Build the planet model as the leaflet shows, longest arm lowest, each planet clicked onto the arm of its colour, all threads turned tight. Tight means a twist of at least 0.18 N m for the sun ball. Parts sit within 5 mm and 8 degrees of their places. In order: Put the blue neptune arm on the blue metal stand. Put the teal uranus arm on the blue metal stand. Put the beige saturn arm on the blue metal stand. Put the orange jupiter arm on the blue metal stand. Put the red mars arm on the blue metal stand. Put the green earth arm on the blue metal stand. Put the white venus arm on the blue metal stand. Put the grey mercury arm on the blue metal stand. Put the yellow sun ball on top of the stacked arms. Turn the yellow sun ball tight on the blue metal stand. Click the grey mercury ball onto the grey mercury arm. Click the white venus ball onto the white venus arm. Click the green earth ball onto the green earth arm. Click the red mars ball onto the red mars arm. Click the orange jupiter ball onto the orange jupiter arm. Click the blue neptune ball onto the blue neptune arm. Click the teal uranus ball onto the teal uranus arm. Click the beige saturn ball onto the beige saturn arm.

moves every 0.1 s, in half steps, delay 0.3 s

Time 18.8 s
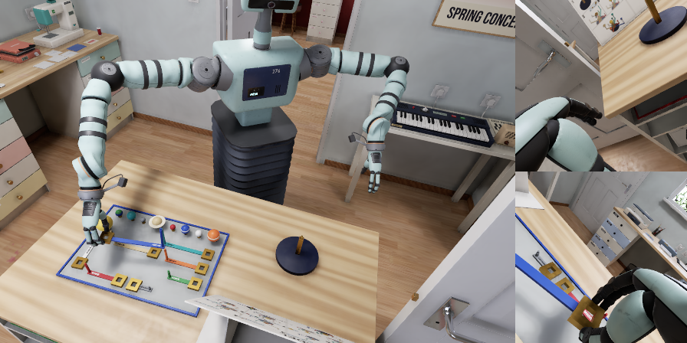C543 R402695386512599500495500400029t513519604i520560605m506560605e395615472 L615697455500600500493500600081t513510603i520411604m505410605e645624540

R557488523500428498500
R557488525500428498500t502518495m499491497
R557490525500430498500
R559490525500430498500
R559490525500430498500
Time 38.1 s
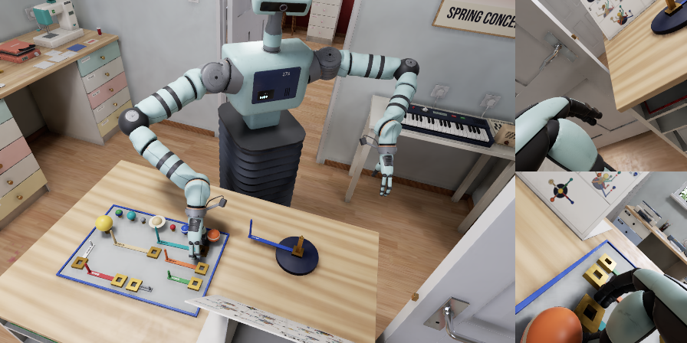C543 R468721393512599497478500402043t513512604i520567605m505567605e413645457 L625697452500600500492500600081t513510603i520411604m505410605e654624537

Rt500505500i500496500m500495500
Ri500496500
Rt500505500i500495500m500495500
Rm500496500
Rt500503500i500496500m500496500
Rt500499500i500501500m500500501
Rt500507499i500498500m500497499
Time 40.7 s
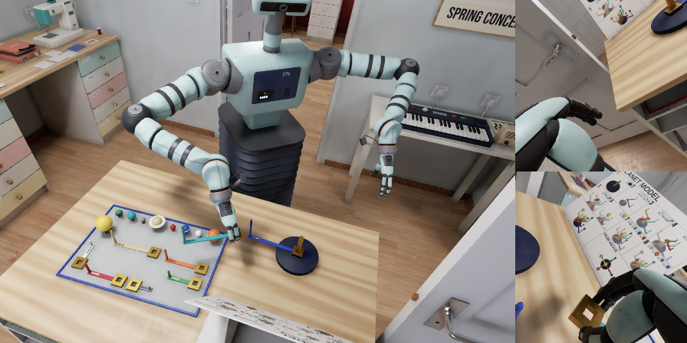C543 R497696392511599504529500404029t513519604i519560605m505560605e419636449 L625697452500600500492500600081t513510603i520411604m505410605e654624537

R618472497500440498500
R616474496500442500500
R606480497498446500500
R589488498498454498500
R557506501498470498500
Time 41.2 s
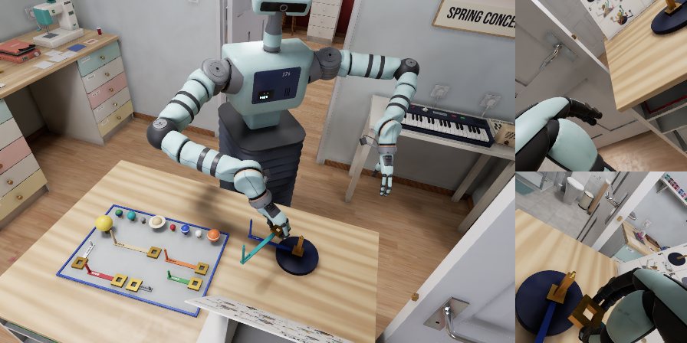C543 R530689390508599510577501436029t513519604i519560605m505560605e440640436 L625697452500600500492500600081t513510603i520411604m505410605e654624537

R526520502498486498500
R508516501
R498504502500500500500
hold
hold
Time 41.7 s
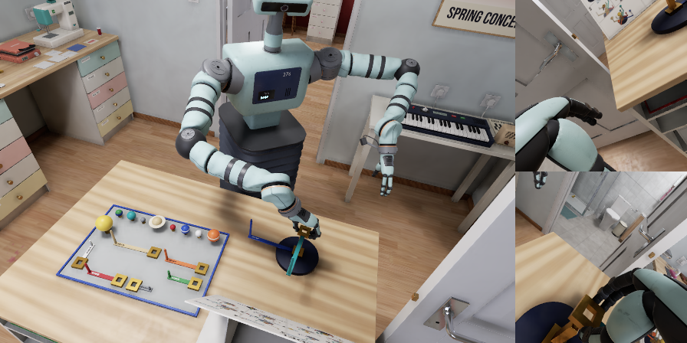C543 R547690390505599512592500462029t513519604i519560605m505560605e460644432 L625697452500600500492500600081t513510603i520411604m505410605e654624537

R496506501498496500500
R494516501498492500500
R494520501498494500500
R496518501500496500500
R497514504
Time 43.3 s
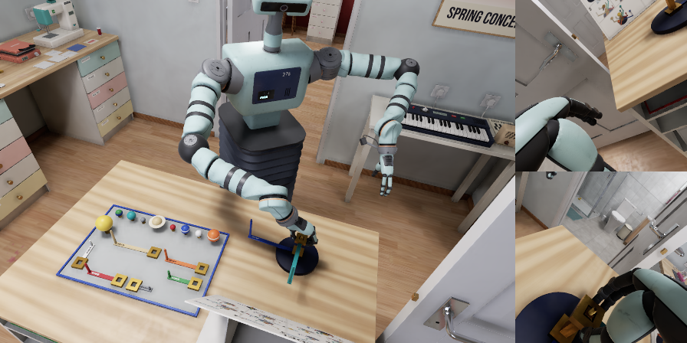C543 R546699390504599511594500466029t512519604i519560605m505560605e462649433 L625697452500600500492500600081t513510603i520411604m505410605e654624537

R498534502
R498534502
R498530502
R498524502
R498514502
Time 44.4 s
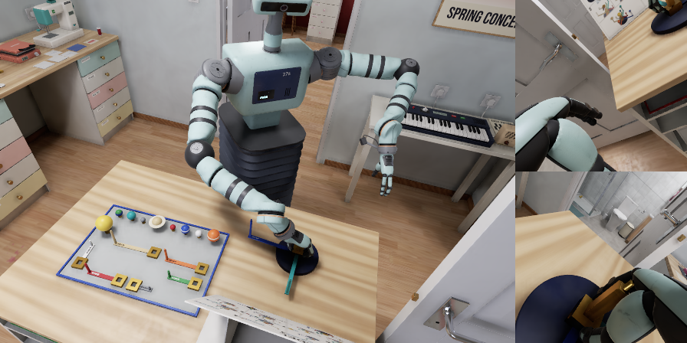C543 R546714389504599511594500466030t512518604i520561605m505561605e466657436 L625697452500600500492500600081t513510603i520411604m505410605e654624537

Rt500498500i500502500m500502500
Rt500498500i500502500m500502500
Rt500494500i500506500m500505500
Ri500505500
Ri500503500
hold
R499492504
R499470504
R498444502
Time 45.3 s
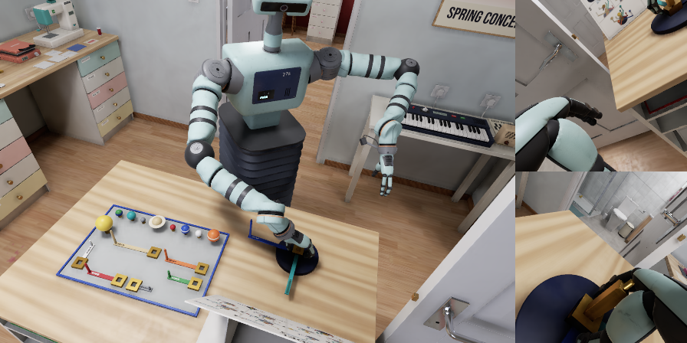C543 R546714389504599511594500466043t512512604i520567605m505567605e465657436 L625697452500600500492500600081t513510603i520411604m505410605e654624537

R496422501e484456485
R488408502500504500500
R459414502500514500500
R429430503498526500500
R400462502498536502500
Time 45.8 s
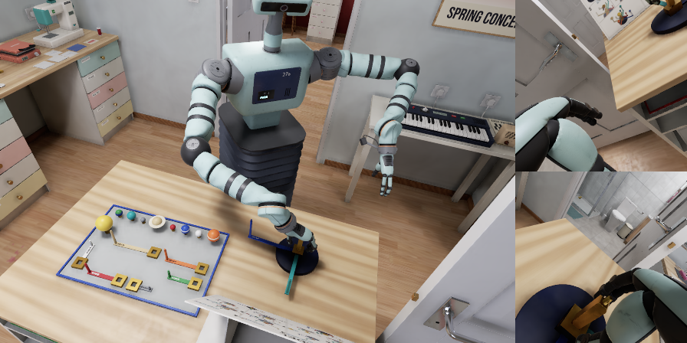C543 R546703389504599511594499466043t512511604i520567605m505567605e463651433 L625697452500600500492500600081t513510603i520411604m505410605e654624537

R382488503498542502500
R374504502500544502500
R374512502500546502500
R374516502499546504500
R376514504499546504500
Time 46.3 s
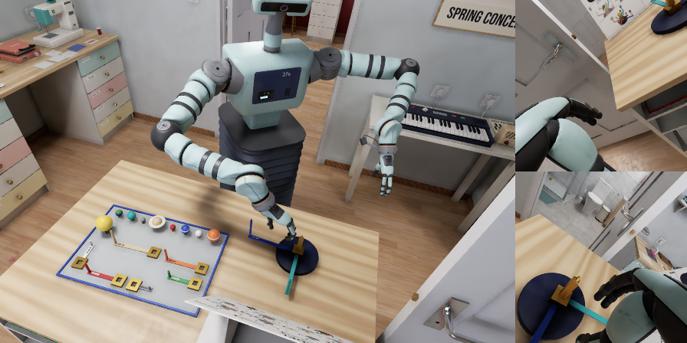C543 R525689390506600507582499443043t512511604i520567605m505567605e440640436 L625697452500600500492500600081t513510603i520411604m505410605e654624537

R376514504499546504500
R376514502499546504500
R376514502499546504500
R376514502499546506500
R376514502499546506500
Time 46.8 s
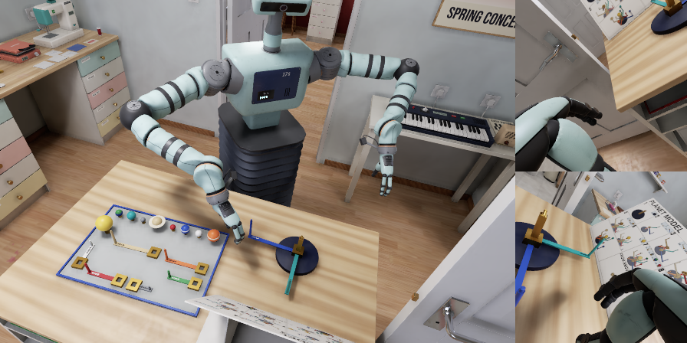C543 R491694390506600503549499413043t512511604i520567605m505567605e417633450 L625697452500600500492500600081t513510603i520411604m505410605e654624537

R378514503499544506500
R380516503499544504500
R384520502499544504500
R398532502501538504500
R417546503501532504500
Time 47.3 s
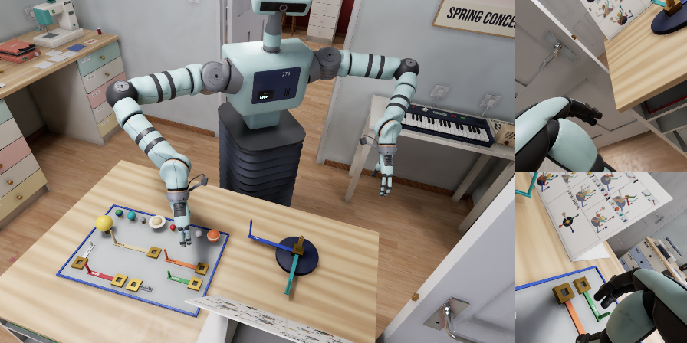C543 R456698390503600500508500400043t512511604i520567605m505567605e406624463 L625697452500600500492500600081t513510603i520411604m505410605e654624537

R453552503499518504500
R486546502500506502500
R500526502
hold
hold
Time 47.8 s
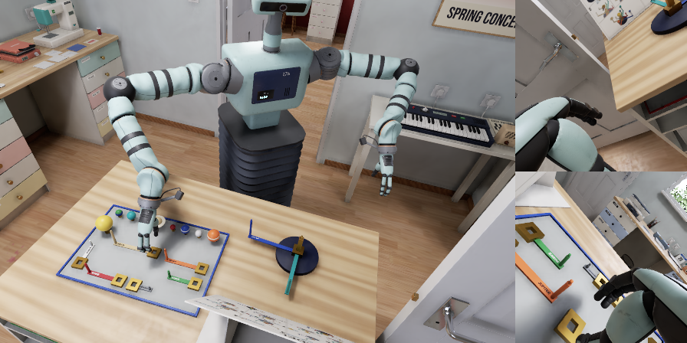C543 R432709390500600500477500403043t512511604i520567605m505567605e404625466 L625697452500600500492500600081t513510603i520411604m505410605e654624537

hold
hold
hold
R502510500
R502522500
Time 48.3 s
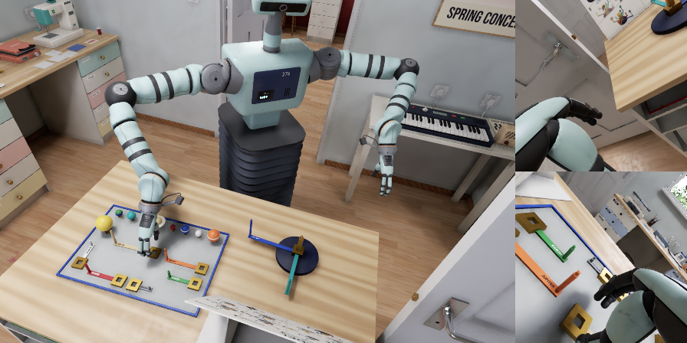C543 R432713390500600500476500403043t512511604i520567605m505567605e404628466 L625697452500600500492500600081t513510603i520411604m505410605e654624537

R502522500
R502520502
R502516502
R502514502
hold
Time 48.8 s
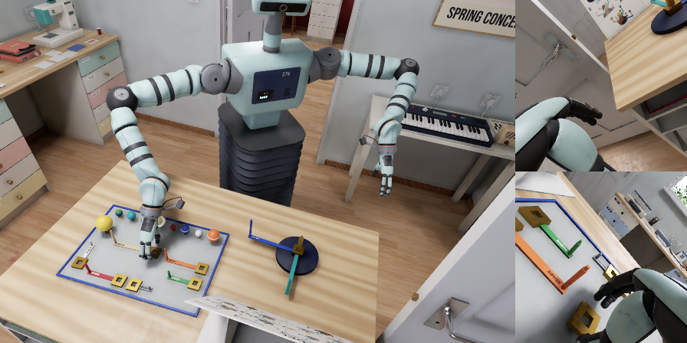C543 R432718390500600500476500403043t512511604i520567605m505567605e405631465 L625697452500600500492500600081t513510603i520411604m505410605e654624537

R500500502
hold
hold
Rt501503500i500498500m500497500
Rt501505500i500495500m500495500
Rt500505500
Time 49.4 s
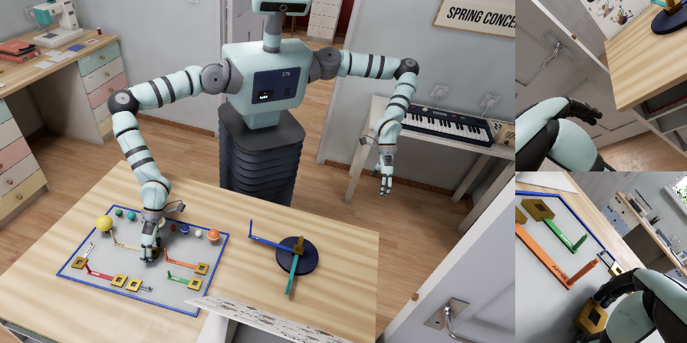C543 R432721389500600500476500403043t512511604i520567605m505567605e405634464 L625697452500600500492500600081t513510603i520411604m505410605e654624537

Rt500505500i500495500m500495500
Rt500504500i500496500m500495500
Rt500504500i500496500m500495500
Rt500499500i500501500m501500500
Rt500507499i500498500m500498499
Rt501514497i499495499m500495498
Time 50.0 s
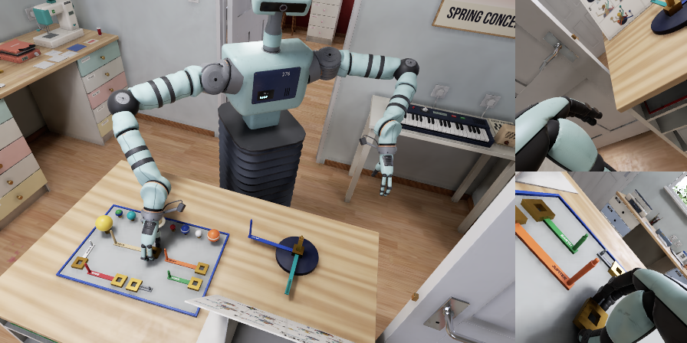C543 R432721390500600500476500403032t513516604i520561605m505561605e405634464 L625697452500600500492500600081t513510603i520411604m505410605e654624537

Rt502519495i499491498m499491497
hold
Rt501518496i499490498m499490497
Rm500490497
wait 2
R499472504
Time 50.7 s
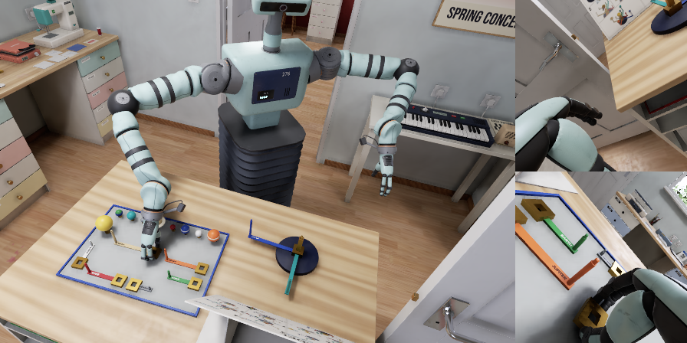C543 R432721389500600500476500403029t513519604i520560605m505560605e405634464 L625697452500600500492500600081t513510603i520411604m505410605e654624537

R503446505500496500500
R514440516500478500500
R524446528500460500500
R532456538500446500500
R536464542500436500500
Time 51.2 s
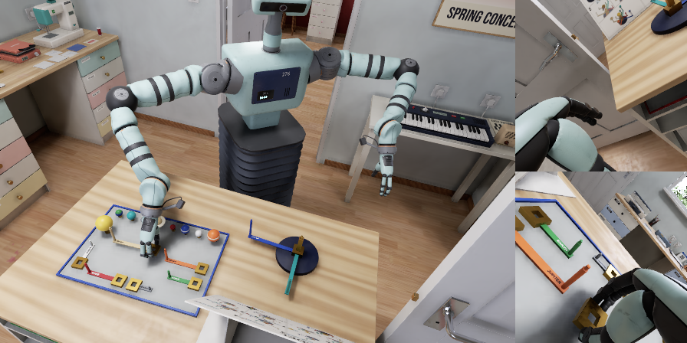C543 R432715390500600500477500403029t513518604i520560605m506560605e404630465 L625697452500600500492500600081t513510603i520411604m505410605e654624537

R537470544500432498500
R537476544502434498500
R536478538502438498500
R535480532500442498500
R538478528500442500500
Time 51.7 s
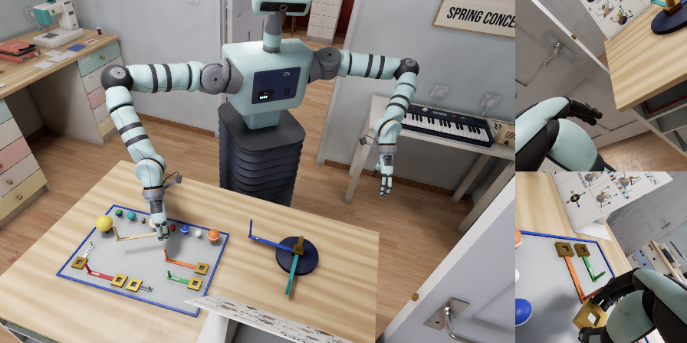C543 R441705399500600500528500404029t513518604i520560605m506560605e402616471 L625697452500600500492500600081t513510603i520411604m505410605e654624537

R541478525500438500500
R545476519500434498500
R548476516501432496500
R547476508500432498500
R546476501500432498500e517536460
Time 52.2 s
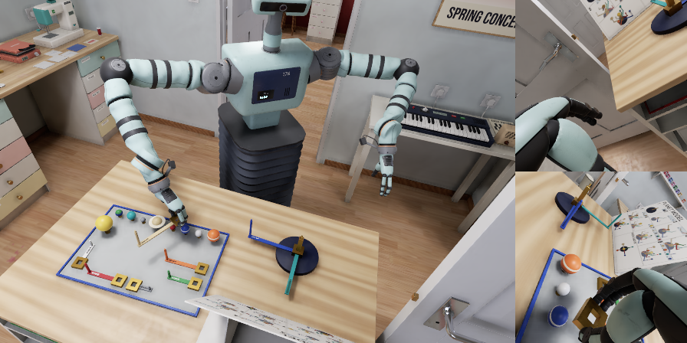C543 R451700407499600500576501435029t513518604i520560605m506560605e403612472 L625697452500600500492500600081t513510603i520411604m505410605e654624537

R548476493500432498500
R551476488500434500500
R551478484500434500500
R550476480500434500500
R550476478500436502500
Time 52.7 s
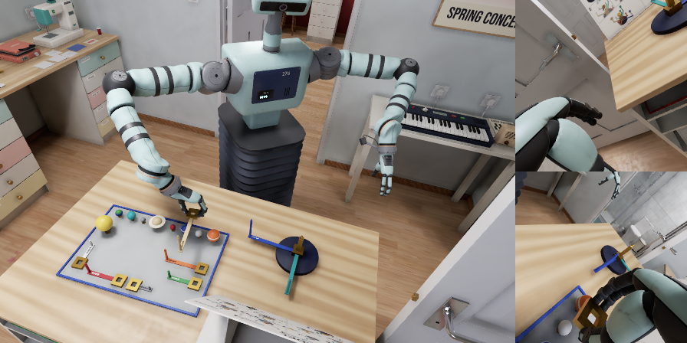C543 R463694408501600500600499494029t513518604i520560605m506560605e406620464 L625697452500600500492500600081t513510603i520411604m505410605e654624537

R550478478500436502500
R546480479500442500500
R539480484500452500500
R528484490500464502500e552500466
R517490495500476502500e536496479
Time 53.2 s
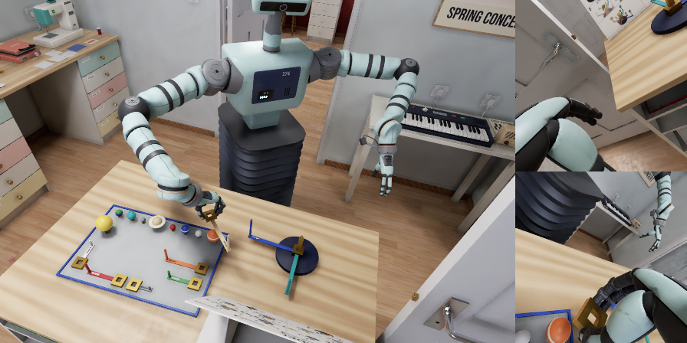C543 R477688402500600500584500554029t513518604i520560605m506560605e420632447 L625697452500600500492500600081t513510603i520411604m505410605e654624537

R509492497498488500500
hold
hold
hold
hold
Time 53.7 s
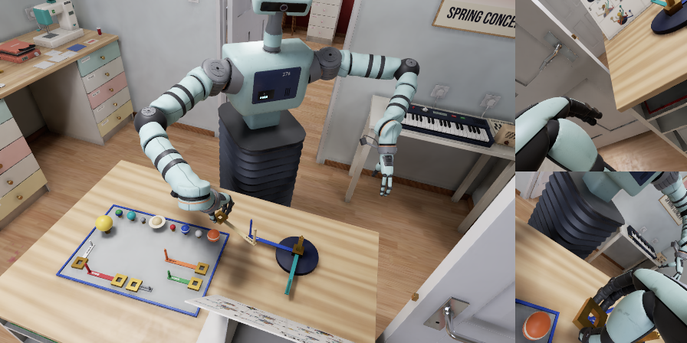C543 R484686399500600500564500577029t513518604i520560605m506560605e432633439 L625697452500600500492500600081t513510603i520411604m505410605e654624537

B500500501
B502502510
B506506526
B510510542
B512512555
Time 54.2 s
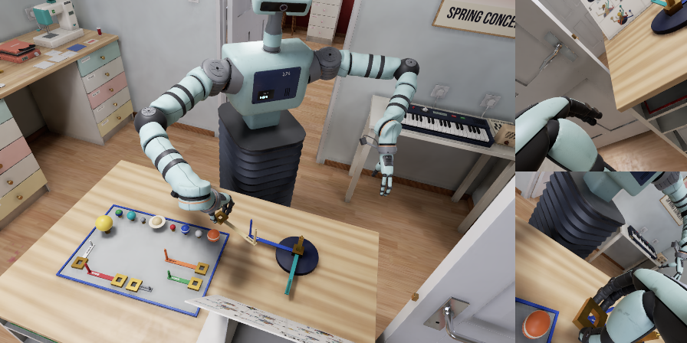C543 R485686399500600500564500577029t513518604i520560605m506560605e432633439 L625697453500600500491500600081t513510603i520411604m505410605e654624537

B513514562
B513514563
B513513559
B511511551
R495496502500500500500 B508508537
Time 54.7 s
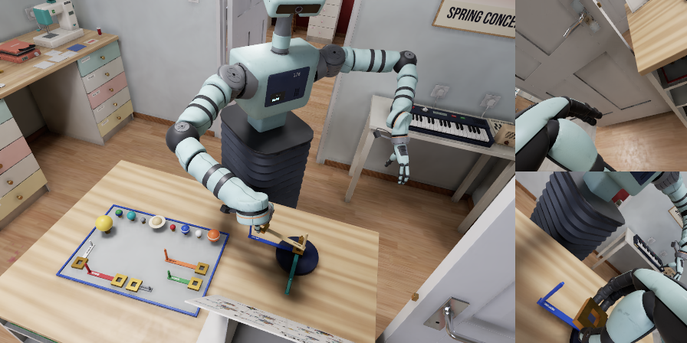C543 R520686391500600500548500587029t513518604i520560605m506560605e457633423 L648698471500600500473499596081t513510603i520411604m505410605e659624557

R495498502 B504504519
hold
hold
hold
hold
